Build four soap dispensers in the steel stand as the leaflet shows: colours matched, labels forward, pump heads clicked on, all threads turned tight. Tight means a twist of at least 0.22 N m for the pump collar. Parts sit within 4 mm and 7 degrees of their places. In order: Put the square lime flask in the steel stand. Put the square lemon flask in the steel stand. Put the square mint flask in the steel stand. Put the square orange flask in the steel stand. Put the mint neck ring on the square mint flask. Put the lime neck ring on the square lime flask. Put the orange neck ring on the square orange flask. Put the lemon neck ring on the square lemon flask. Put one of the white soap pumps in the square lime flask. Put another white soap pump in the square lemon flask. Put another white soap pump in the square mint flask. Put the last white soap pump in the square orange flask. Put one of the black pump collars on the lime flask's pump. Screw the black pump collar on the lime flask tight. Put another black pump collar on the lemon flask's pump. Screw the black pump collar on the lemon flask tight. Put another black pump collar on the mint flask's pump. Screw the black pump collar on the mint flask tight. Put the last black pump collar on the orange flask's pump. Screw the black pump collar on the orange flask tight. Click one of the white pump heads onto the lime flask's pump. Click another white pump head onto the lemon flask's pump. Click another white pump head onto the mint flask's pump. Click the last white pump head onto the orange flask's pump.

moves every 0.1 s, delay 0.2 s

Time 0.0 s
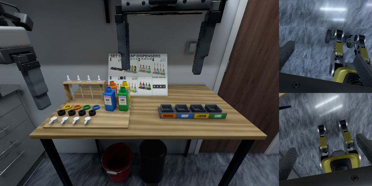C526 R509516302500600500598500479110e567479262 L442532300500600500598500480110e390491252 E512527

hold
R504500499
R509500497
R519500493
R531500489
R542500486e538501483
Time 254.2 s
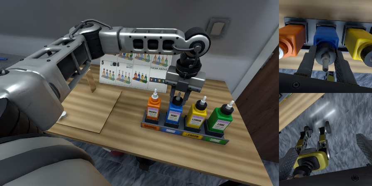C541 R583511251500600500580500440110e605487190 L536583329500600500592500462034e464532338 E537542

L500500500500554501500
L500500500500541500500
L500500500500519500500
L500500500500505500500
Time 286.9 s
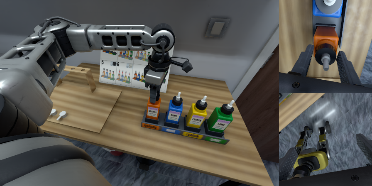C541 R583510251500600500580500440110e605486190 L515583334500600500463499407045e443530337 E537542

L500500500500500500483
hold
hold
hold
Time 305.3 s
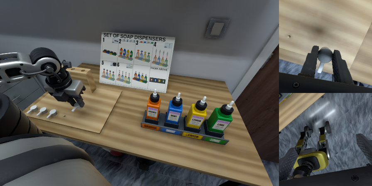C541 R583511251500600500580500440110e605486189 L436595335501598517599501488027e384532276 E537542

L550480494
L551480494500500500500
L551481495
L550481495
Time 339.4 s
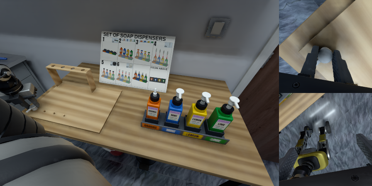C541 R583510251500600500580500440110e605486190 L372612347493598516592500539027e384541269 E537542

L532473497e499493492
L544477496e500495497
L549480495e500497500
L551482496e500497505
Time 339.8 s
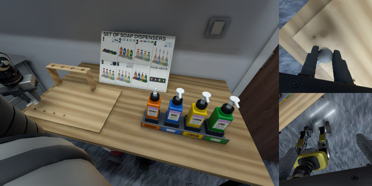C541 R583510251500600500580500440110e605486190 L380600346493598517592500539027e383538266 E537542

L551482496e500497509
L551481496e500496512
L551482495e501499517
L551483496
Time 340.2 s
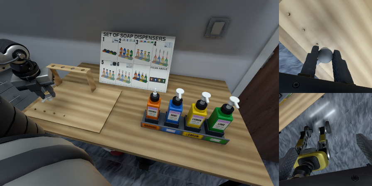C541 R583510251500600500580500440110e605486190 L402592344493598517592500539027e383537267 E537542

L551483496
L551484495
L552484496
L552485496e514499543
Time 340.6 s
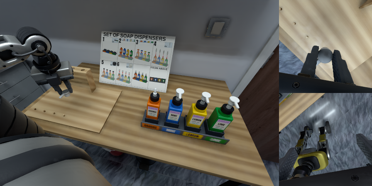C541 R583510251500600500580500440110e605486190 L427583342493598516592500539027e384535277 E537542

L552486495
L552486495
L552486495
L552487496
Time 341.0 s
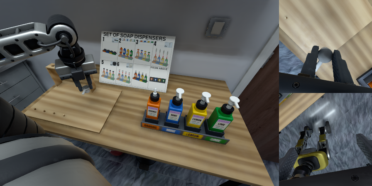C541 R583510251500600500580500440110e605486190 L451576340493598516592500539026e390534296 E537542

L552488496
L553489495
L553489495e548488537
L553489495e551488532
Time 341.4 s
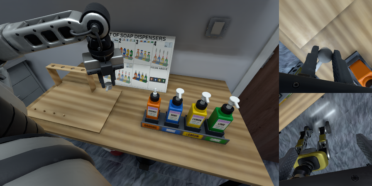C541 R583510251500600500580500440110e605486190 L471571339493598516592500539026e405530317 E537542

L553490496e552487526
L552491496e553490521
L548491496e549490515
L542493495e541488509
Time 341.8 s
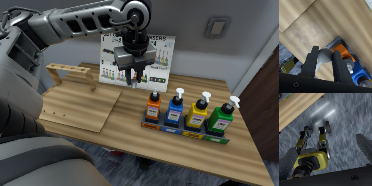C541 R583510251500600500580500440110e605486190 L498565336493598516592501539026e428525332 E537542

L529495497e528485503
L517497499
L508498500
hold
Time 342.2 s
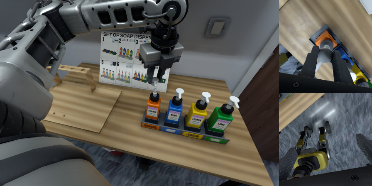C541 R583510251500600500580500440110e605486190 L513563335493598516592501539026e446520336 E537542

hold
hold
L500502500500502500500
L500503500499503500500
L499504500498505499500
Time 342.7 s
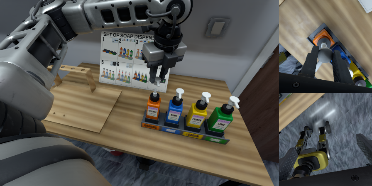C541 R583510251500600500580500440110e605486190 L515563335493598516592500539026e448519337 E537542

L499505501498506499500
L499506501498507499500
L500506500497507499500
L500506500497507499500
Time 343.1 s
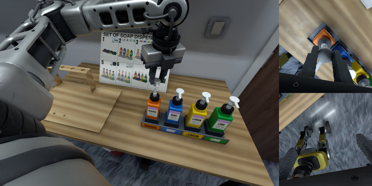C541 R583510251500600500580500440110e605486190 L515564335495599514595500532026e446520337 E537542

L500506501498506500500
L500507501499504500500
L500508500499503500500
L499510500
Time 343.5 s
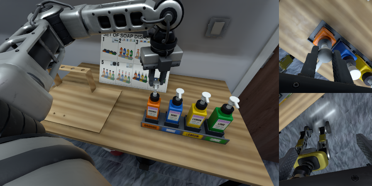C541 R583510251500600500580500440110e605486190 L515567335498599511598500522026e445522337 E537542

L500511500
L500513500
L500513500
L500513500499500500500
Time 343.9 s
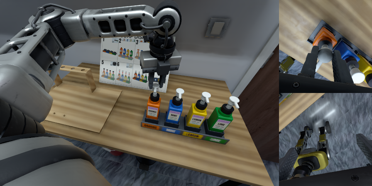C541 R583510251500600500580500440110e605486190 L515570335498599510598500519026e444524337 E537542

L500508500
L499505500
L500502501
L500498501
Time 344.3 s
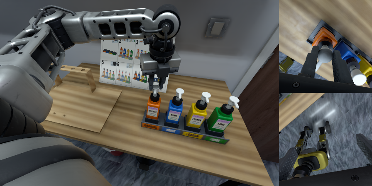C541 R583510251500600500580500440110e605487190 L515572335499599511598499519026e444525337 E537542

L500496500
L500496500
hold
hold
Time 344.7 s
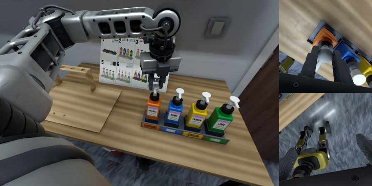C542 R583510251500600500580500440110e605486190 L514571335498600510598500519026e444524337 E537542

hold
L500502500
L500504499500500500516
L500504499
hold
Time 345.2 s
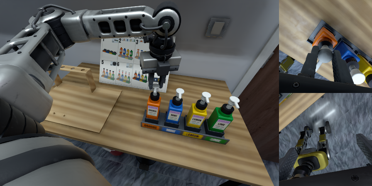C541 R583510251500600500580500440110e605486190 L515571335498599510598500519026e444524337 E537542

hold
L500498501
L500492501
L500484500
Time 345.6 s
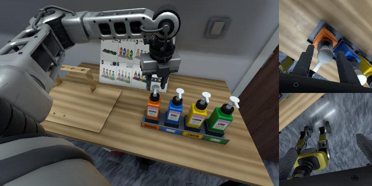C541 R583510251500600500580500440110e605486190 L515572335498599510598500519042e444525337 E537542

L498476499
L494470499500500500518
L482474500
L470481500
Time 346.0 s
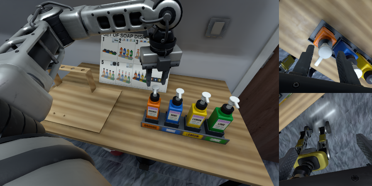C541 R583510251500600500580500440110e605486190 L514567335498600510598500519042e444522336 E537542

L459487500e463499489
L453490500e456500484
L456493499e459504483
L463495499
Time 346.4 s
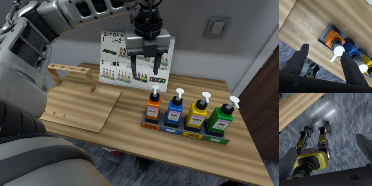C541 R583510251500600500580500440110e605486190 L502556335499599510598499519060e433520333 E537542

L474496500
L484497500
L493499500
hold
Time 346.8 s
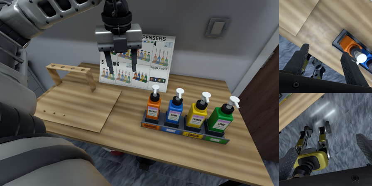C541 R583510251500600500580500440110e605486190 L487553335499599510598499519060e418522326 E537542

hold
hold
hold
hold
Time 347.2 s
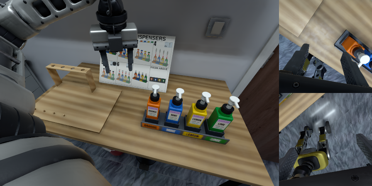C541 R583510251500600500580500440110e605486190 L484553335499599510598500519060e417523325 E537542

hold
hold
hold
hold
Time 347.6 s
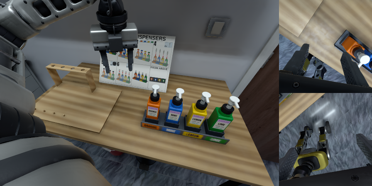C541 R583510251500600500580500440110e605486190 L484553335498599510598500519060e417523326 E537542

hold
hold
hold
hold
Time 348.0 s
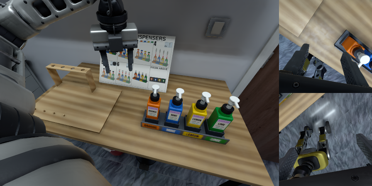C541 R583510251500600500580500440110e605486190 L484553335498599510598500519060e417523326 E537542

done
